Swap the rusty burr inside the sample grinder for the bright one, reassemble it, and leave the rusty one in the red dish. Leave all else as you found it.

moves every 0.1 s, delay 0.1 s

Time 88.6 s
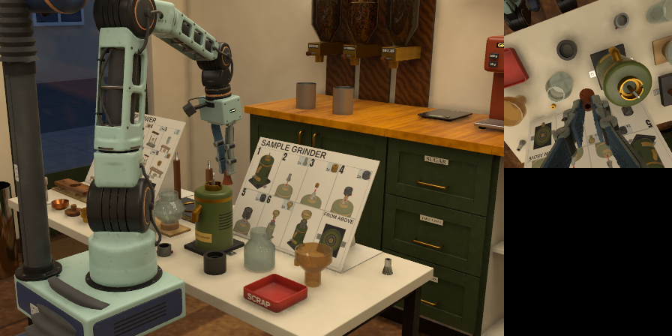C515 R483603624510599510433500574014e438505543

R523526457499506500500
R522526458499506500500
R522526458499505500500
R522527458500505500500
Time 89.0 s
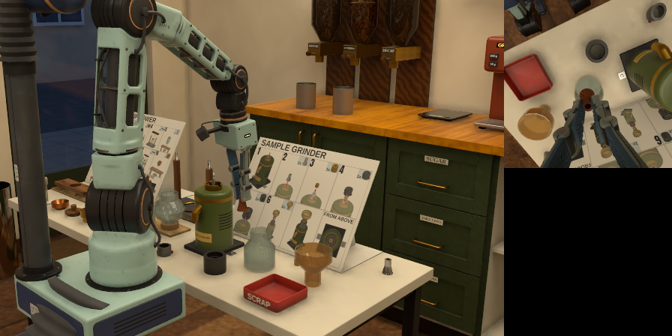C515 R493615605510599508439500579014e440505537

R522529458500506500500
R521529459499506499500
R520530460499505499500
R520530461500505499500
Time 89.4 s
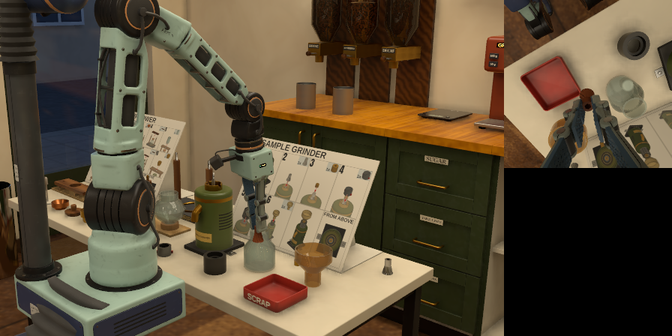C515 R503628587511599507446500584014e441505537

R518529466500504500500
R515527472499503500500
R509521483
R504515492
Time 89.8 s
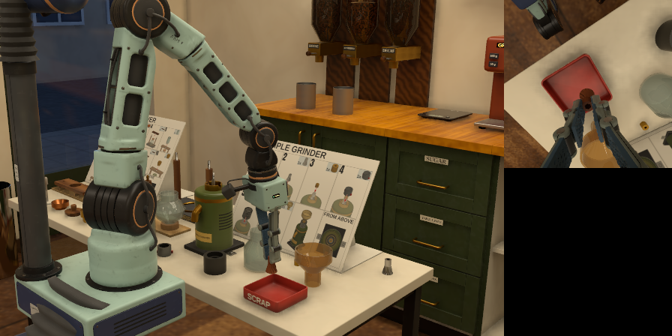C515 R509640575511599507450500586014e447506545

R501508498
hold
R500499500
hold
